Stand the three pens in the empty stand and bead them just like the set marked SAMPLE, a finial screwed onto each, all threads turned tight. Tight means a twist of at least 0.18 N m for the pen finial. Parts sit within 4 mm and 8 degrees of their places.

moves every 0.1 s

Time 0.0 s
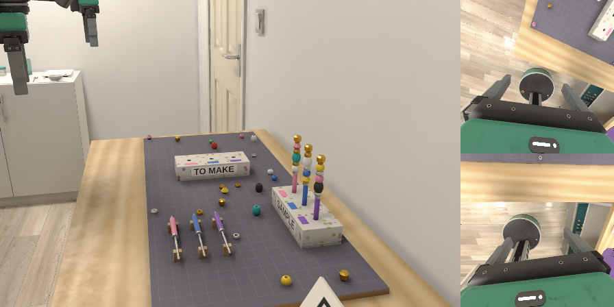C521 R403537437500600499539500408110e382495348 L401529549499600500541501409110e325487601

R498499500 L498499500
R499502501 L499502501
R499509501e502509502 L499509501e501511500
R499517500e501518501 L499518501e501519500
R499522500e501522501 L499524501e501524500
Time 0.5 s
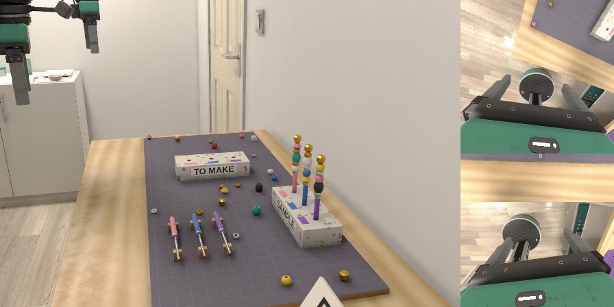C521 R403541437499600500539500408110e382499348 L401533549499600500541501409110e325491601

R499523501e501522501 L499523500e501524500
R498521501e501521502 L498520500e501523499
R498514500e501519502 L498514500e501519498
R498504500
L498500500
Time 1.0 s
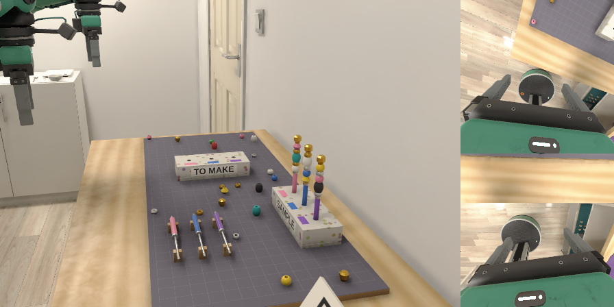C521 R403550437500600500539500408110e382509348 L401542548499600500541501409110e325501601

hold
hold
L499500501
B501499500
B505495497
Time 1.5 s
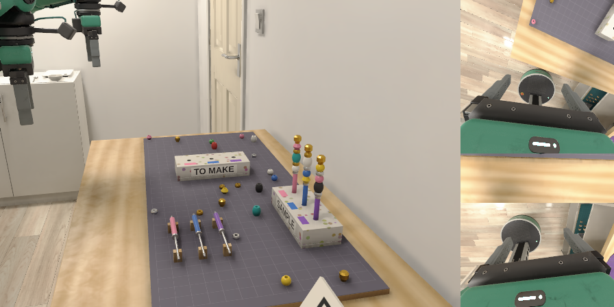C521 R403550437500600499539500408110e382509348 L402542548499600500541501409110e326501601

B513487491
B523478486
B531469481
B537463477
B541458474
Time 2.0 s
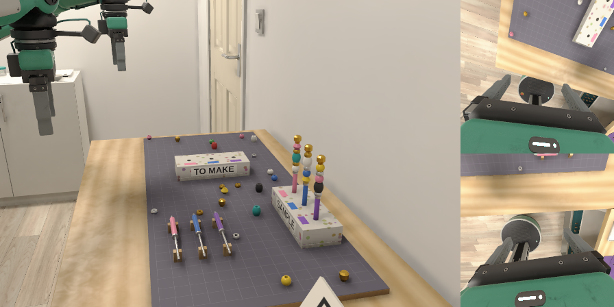C521 R421550421499600499533500406110e392509336 L427543532499600500534501406110e350501591

B545455472
B545454471
B544455472
B542457473
B538462476
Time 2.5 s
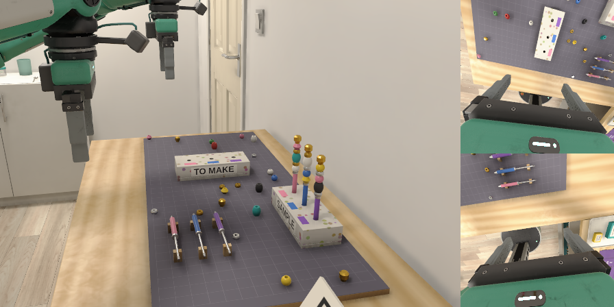C521 R446550392499600500523500403110e409509310 L463543502499600501525501403110e393500569

B531469480
B523476485
B515485491
B507494496
hold
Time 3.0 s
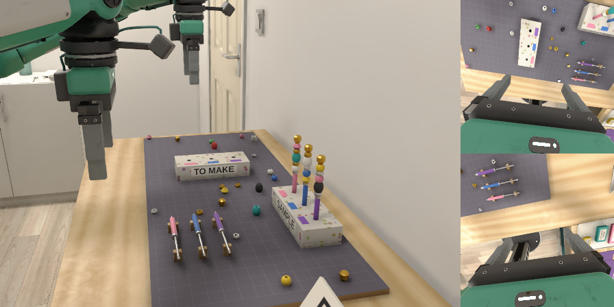C521 R455550381499600500519500402110e416509298 L476542490499600501521501402110e412500557

hold
hold
hold
hold
hold
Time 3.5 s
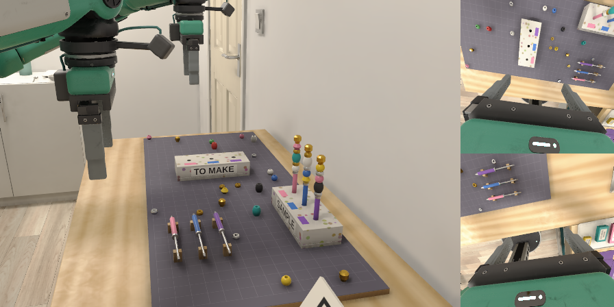C521 R455550381499600500519500402110e415509298 L476542490499600501521501402110e413501557

hold
R499503506500503501460
R501508510500507503460
R503513515499512505460
R504516518499515506460
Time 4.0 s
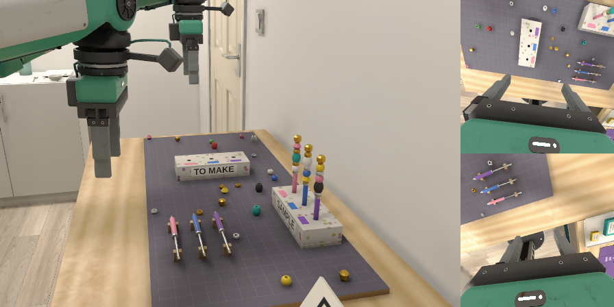C521 R456555385494600499506500400058e419508301 L476542490499600501521501402110e413501557

R503517520500517506461
R503517521501518507500
R503517521501518507500e517496516
R504517520501517506500
R504517521502517506500
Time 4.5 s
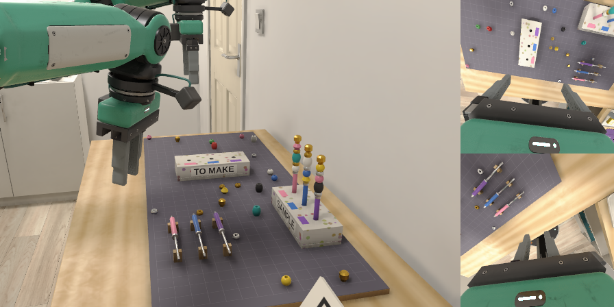C521 R458564396482598504474499404030e428506309 L476542490499600501521501402110e413500557

R504517521503517507500
R504517520503517506500
R505517520503517506500
R506517521503518506500e512505511
R507516520504517505500e510505509
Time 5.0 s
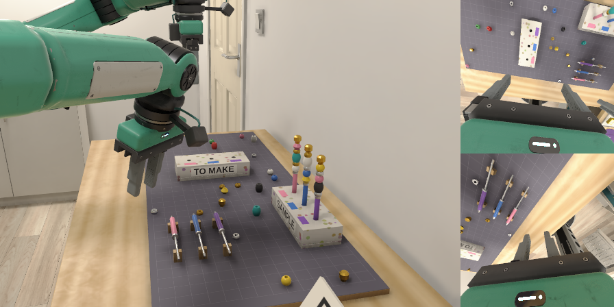C521 R462574407474595517444499417030e435509315 L476542490499600501521501402110e413500557

R508517520505517505500e510507509
R509517520505518505500
R509517519505517505500
R510516518505517504500
R513516517505518504500
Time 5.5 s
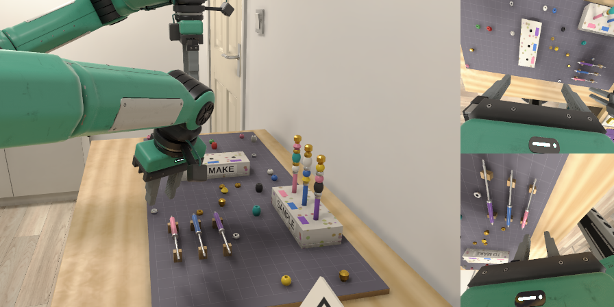C521 R468584417474590534421499439030e439514318 L476542490499600501521501402110e413500557

R514516516506517503500
R516517515506517503500
R517516513506518503500
R519515510507518502500e504509503
R521513507507516502500e503510501
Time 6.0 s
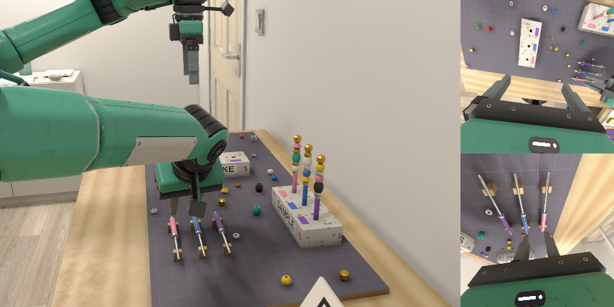C521 R478593424482584551405500468030e442520319 L476542490499600501521501402110e413500557

R518509505505513501500
R514507503503509500500
R507503501502505500500
hold
R499499500
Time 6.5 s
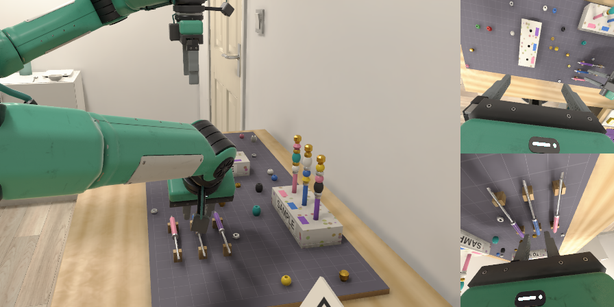C521 R483596425488582557402500479030e442523319 L476542490499600501521501402110e413500557

hold
hold
hold
R498499501
R497498501
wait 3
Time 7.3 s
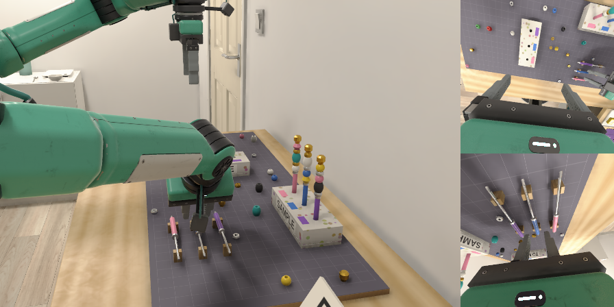C521 R482596425488582557402500479030e442523319 L476542490499600501521501402110e413500557

R500507498499501500500 L500499509500499500460
R501514496 L501499520500497500460
R500517497 L502500534500495500460
R500515500 L502500545500493500460
R499510501 L502499550500492500470
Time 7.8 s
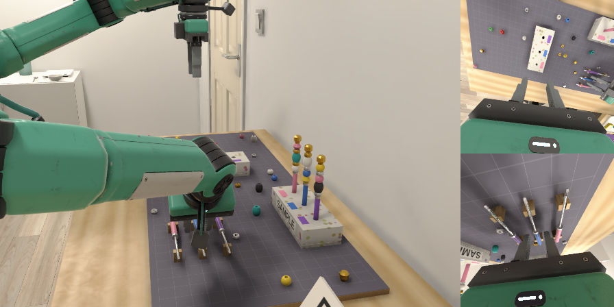C521 R483603424488582556402499480030e443525319 L477543506499600500529501404032e408502564

R499505501 L503499551500491500500e483505520
R499502500 L503499551500491499500e483504518
R499502500500500500470 L503498550500491499500e484505517
L503499549500492500500e487506514
L504499548500492500500e489507512
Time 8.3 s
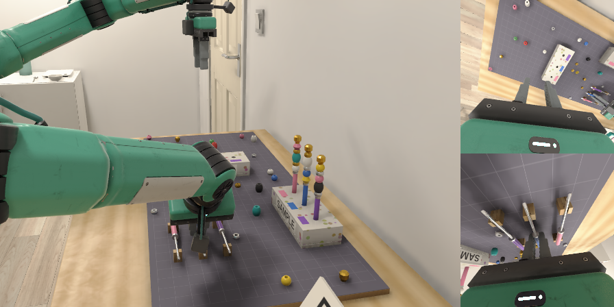C521 R483604424488582556402500480008e443527319 L480542533500600500544500410032e399505574

L503500538500494500500e493505508
L501499524500497500500
L500499512500498500500
hold
hold
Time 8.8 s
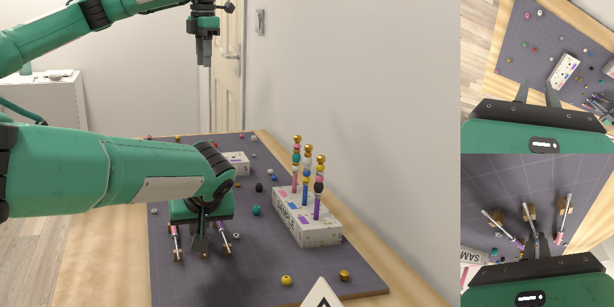C521 R483604424488582556402499480008e443526319 L481543542499600499549500413032e396506577

hold
hold
hold
L498498499
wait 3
R496490499
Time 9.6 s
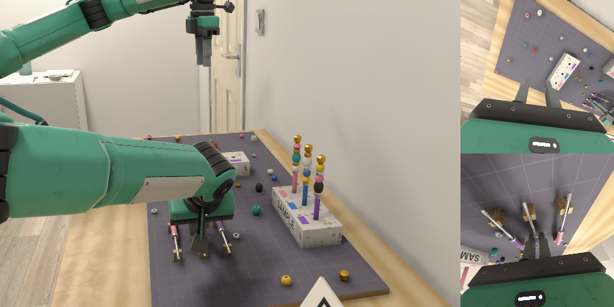C521 R483604424488582556402499480008e443526319 L480542542499600499548500413032e396506577

R492480498498498499500
R486472499494494498500
R482469501490490497500e502472511
R479470505488488497500
R476472509487488496500
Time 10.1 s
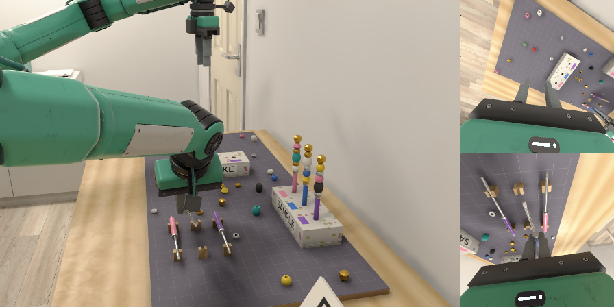C521 R476591424485589544405500468008e442515322 L480542542499600499548500413032e396507577

R474475512487487495500
R474478514488487495500
R474480517488487494500
R476481519488487493500e508470537
R481484524489488493500e508471543
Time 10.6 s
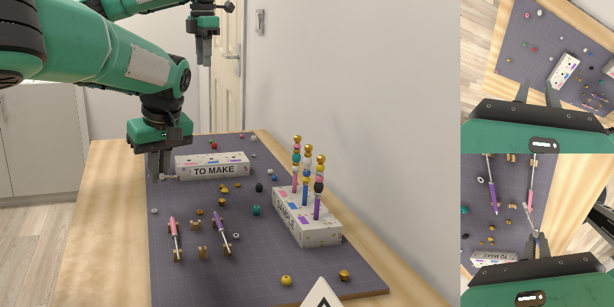C521 R463579433488598518416500446008e446499337 L480542542499600499548500413032e396506577

R488487529490488493500e509476548
R495491532490487493500e510482553
R502494534490487492500
R507498534491488491500 L499499499
R510499534492488490500
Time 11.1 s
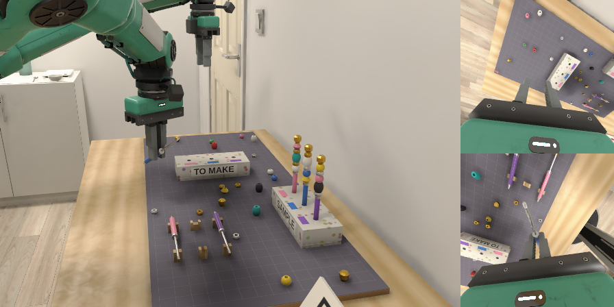C521 R462575450500600498430498428008e450489364 L480542542499600499548500413032e396506577

R513501534492487489500
R516502534492487489500
R518503533493487489500e497499550
R519504532494487488500
R519504531494487488500
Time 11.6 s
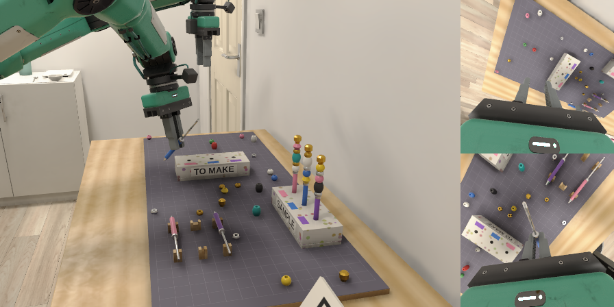C521 R471577469522596486449499414008e449488391 L480542542499600499548500413032e396506577

R520504532494487488500
R520504532495487487500
R520504533496487487500
R521503533497488487500
R521503533497488487500
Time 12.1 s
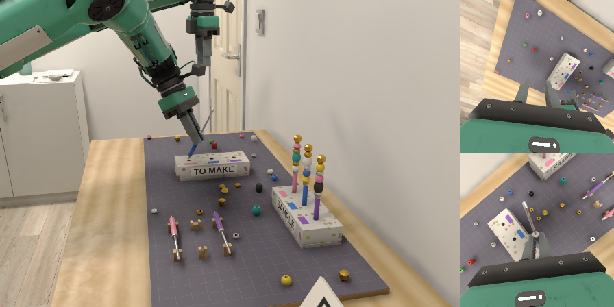C521 R481579485544588484468499405008e445491412 L480542542499600499548500413032e396506577

R520503533497487487500e498519528
R519503532498487487500e505528520
R516502525500490489500e507527513
R512501517500493493500e503518510
R506499509e501510507
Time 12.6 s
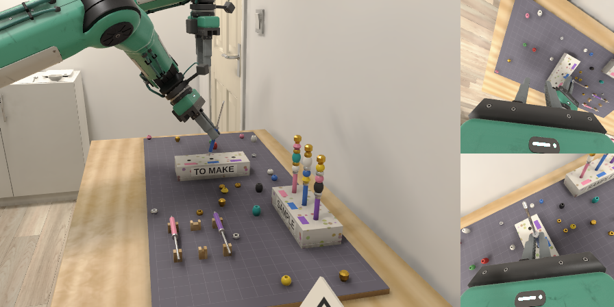C521 R491581501564576491488499401008e446501422 L480542542499600499548500413032e396506577

R501500502500499499500
R499499499
hold
hold
hold
R500499498
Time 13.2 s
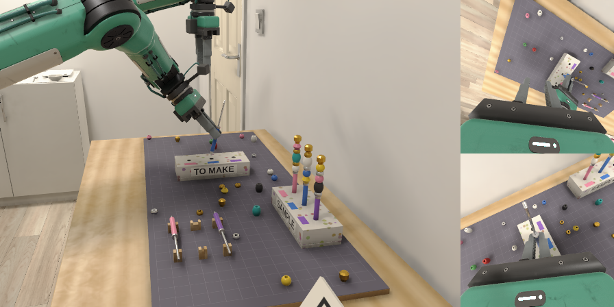C521 R492581503566575492490499400008e446502423 L480542542499600499548500413032e396506577

R500499497
hold
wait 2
R499500499
R499502499501500499500
R499504498
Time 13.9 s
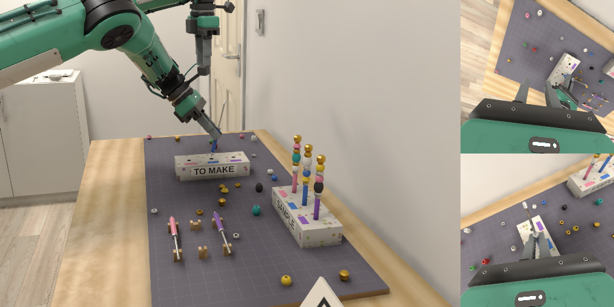C521 R493581503566575493490499400008e446502422 L480542542499600499548500413032e396506577

R498504498
R498504499500500499500e504510500
R498505499e505513500
R498505499e505513499
R498504499e504511499
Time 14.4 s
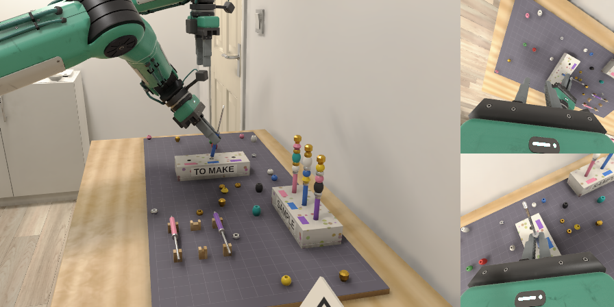C521 R492585503567574493490499400008e448506422 L480542542499600499548500413032e396506577

R498503499
R498503499501500500500
R498503499
R500501498
R500500498500500498500
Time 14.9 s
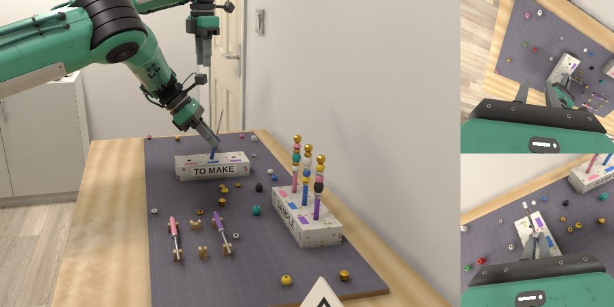C521 R492587503567574494490500400008e448507422 L480542542499600499548500413032e396506577

R500500499500500497500
R499500499499500494500e500507505
R498500499499500492500e502511504
R498501499499500492500e502512504
R498502499499500493500
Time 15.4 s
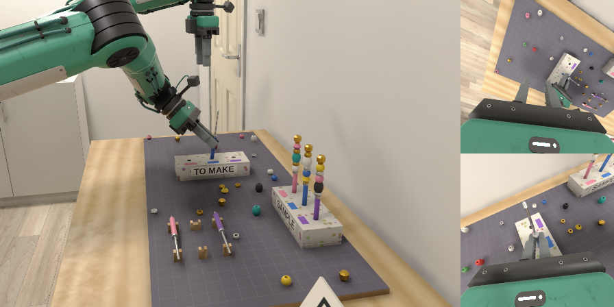C521 R491587503574566493491500400008e449510423 L480542542500600499548500413032e396506577

R498503499500500493500e500509505
R497502499500500493500
R498503498500500495500e501510504
R498503499500500496500e502512503
R498504498500501497500e502512503
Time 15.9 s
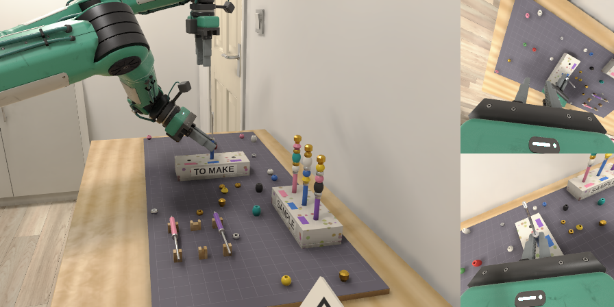C521 R490589503581558493491500400008e449514425 L480542542499600499548500413032e396506577

R498504499
R499503499
hold
hold
R499499499500500500522
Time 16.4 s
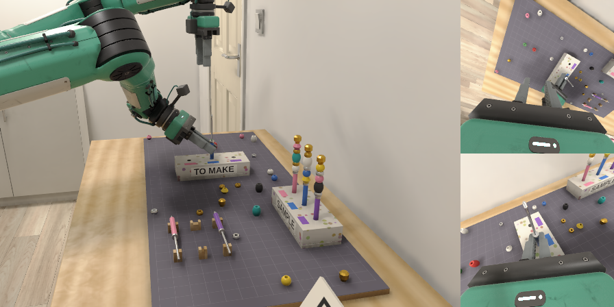C521 R490591503582557492490500401008e449515425 L480542542499600499548500413032e396506577

hold
hold
hold
hold
hold
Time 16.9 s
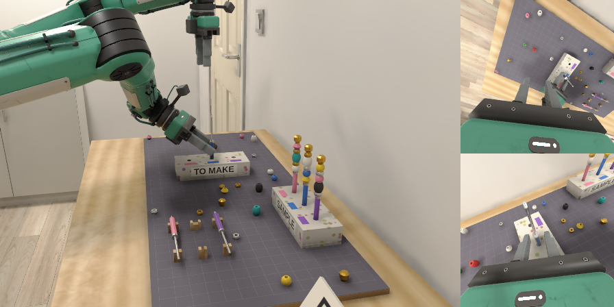C521 R490591503582557492490500401030e449515425 L480542542499600499548500413032e396506577

hold
R492496499500501501500
R484493499500502503500
R476490497501505507500
R472488493502508511500
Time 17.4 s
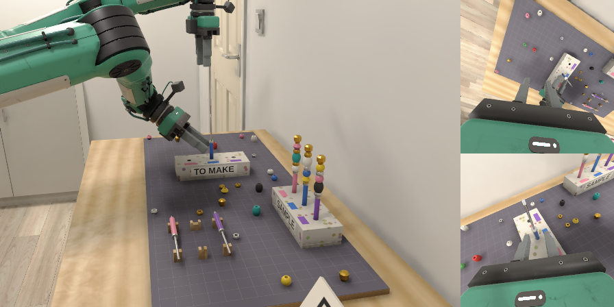C521 R484588503578561489486500401030e448514426 L480542542499600499548500413032e396506577

R474488485503510514500
R479488477503511515500
R484488471504511515500
R488490469504511514500
R491491467505511514500
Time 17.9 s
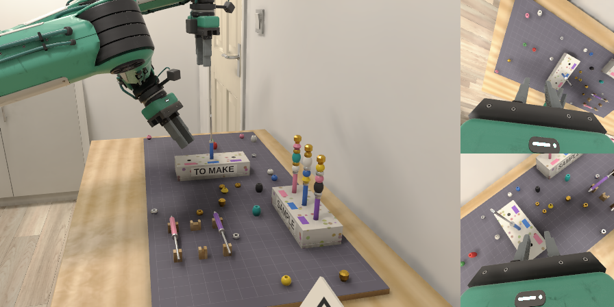C521 R473583491557580481467500405030e453511414 L480542542499600499548500413032e396506577

R493491467505511514500
R495492467506511514500
R496492467507512514500
R498492467507511513500
R498492467507511513500
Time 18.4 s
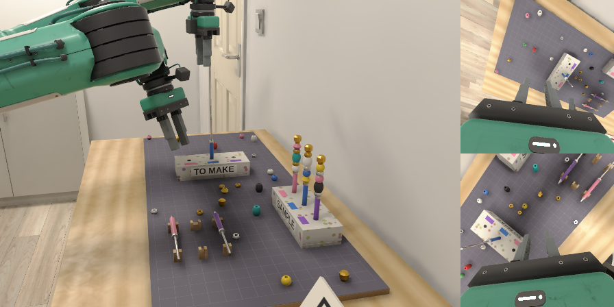C521 R471579474530594482449501414030e459512392 L480542542499600499548500413032e396506577

R498493468508511513500
R499493469508511512500
R499493469509511512500
R499493469509511511500
R499494469510510511500
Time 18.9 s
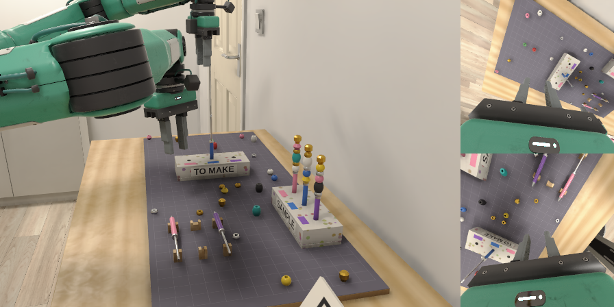C521 R470576458506600494432500426030e461517368 L480542542499600499548500413032e396506577

R499495469511511511500
R500496468511511510500
R500497469511510510500
R500498470511510509500
R501500470512511509500
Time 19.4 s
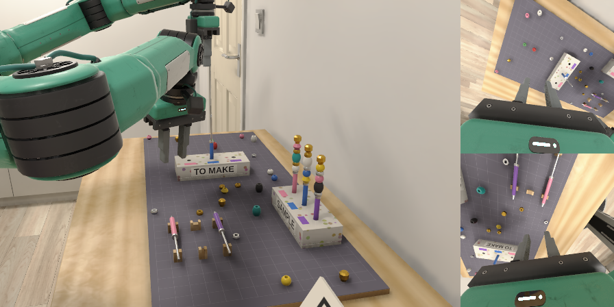C521 R470574442489598516419500441030e456526342 L480542542499600499548500413032e396506577

R501502470512511508500e481517455
R501506471512511508500e479518457
R501511474513511507500e477520459
R501517477513511507500
R501521480513510506500
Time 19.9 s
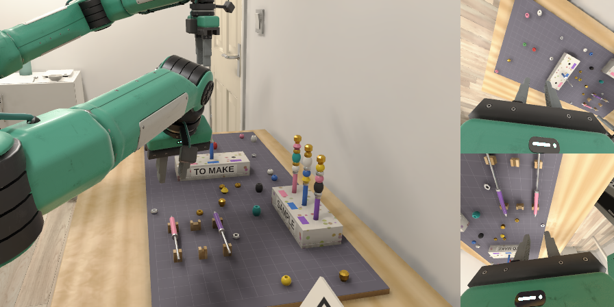C521 R471578428482590539410500457030e444536319 L480542542499600499548500413032e396506577

R501523484514510505500
R501525487514511505500
R501526491514511505500
R501524495511509503500
R500519499508506502500
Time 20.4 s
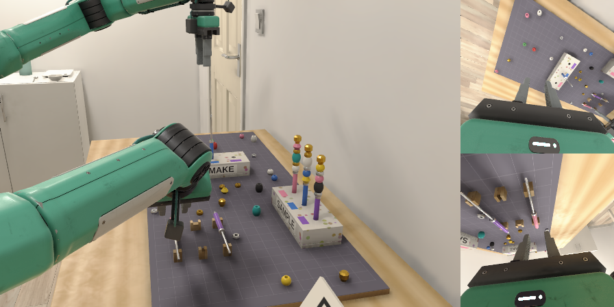C521 R472593421484574565403500477030e432547306 L480542542499600499548500413032e396506577

R499510501505503501500
R499503501
hold
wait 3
R499499501
R499499502
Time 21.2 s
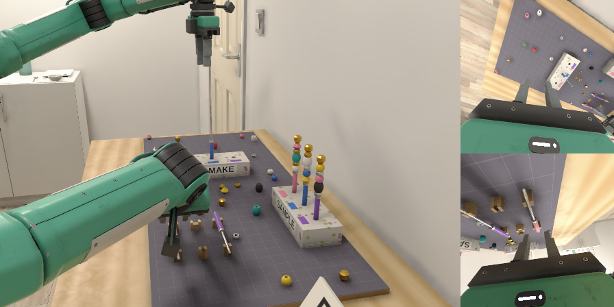C521 R472596421485571569402500479030e430549305 L480542542499600499548500413032e396506577

hold
hold
hold
R498507500
R498515501
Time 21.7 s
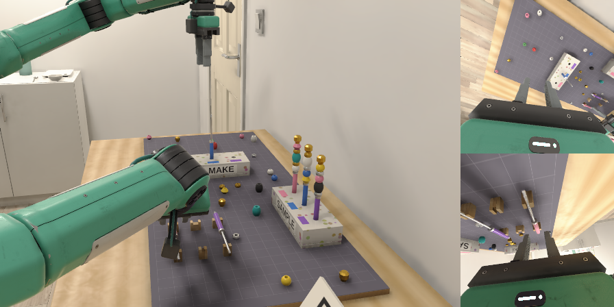C521 R472598422485571569402500479030e430550305 L480542542499600499548500413032e396506577

R499517501
R499514500e504503505
R499510500
R499505500
R498503500
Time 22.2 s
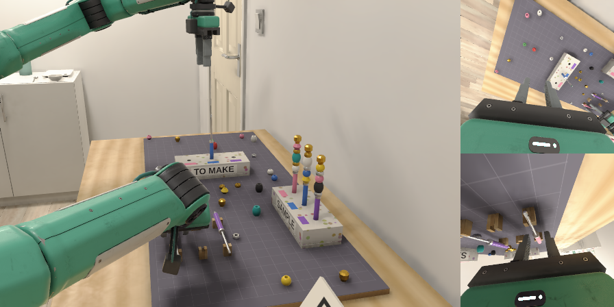C521 R472604422485571569402500479030e431551306 L480542542499600499548500413032e396506577

hold
R499500500
R499500500499499500470
hold
R499499500500500500500
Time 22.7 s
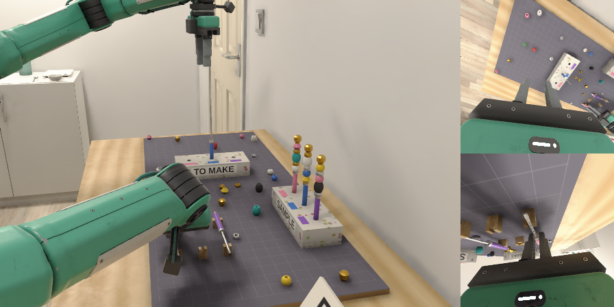C521 R472604422485572568402499479009e431552307 L480542542499600499548500413032e396506577

hold
hold
hold
R496490499
R493480499498498499500
R488473499494494498500
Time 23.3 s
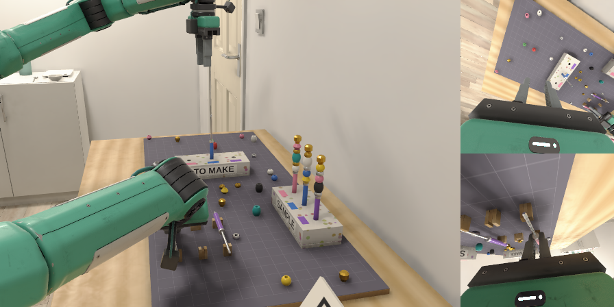C521 R470601422484572567402500478009e431550306 L480542542499600500548500413032e396506577

R486470501490491497500
R485469505488488497500
R485470508488487496500
R485472512488487495500
R485474515488488494500e525477527
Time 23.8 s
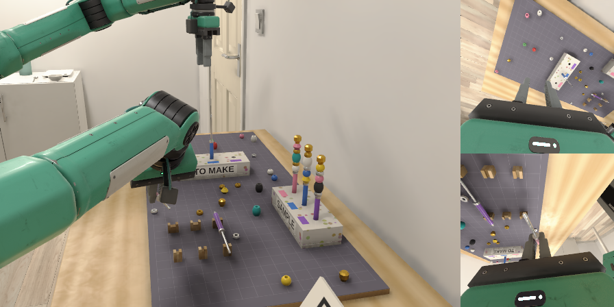C521 R463585425478585547409500458009e439541313 L480542542499600499548500413032e396506577

R486477519488487494500
R489481523488487493500
R493485527489487493500
R496489530490488492500
R500493531490488492500
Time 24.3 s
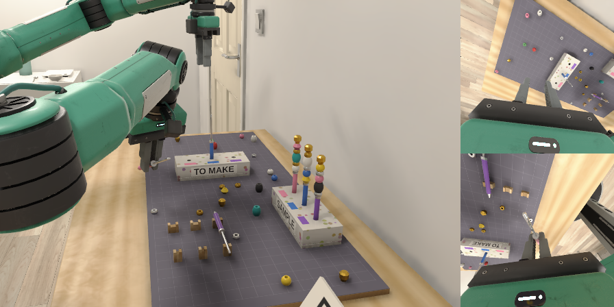C521 R459576436481595525420499440009e452530334 L480542542499600499548500413032e396506577

R503495532490488491500
R504498532491488490500e515482550
R505500532492487490500
R508501532492487489500
R509501531492488489500
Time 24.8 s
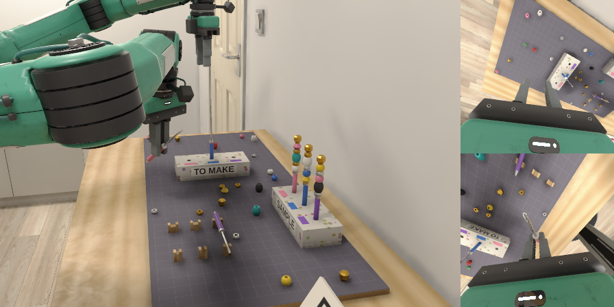C521 R462575455496600503438500422009e460521361 L480542542499600499548500413032e396507577

R509502531493488489500
R510503532493487488500
R510503532494487488500
R510503532494488488500
R511504532495488487500
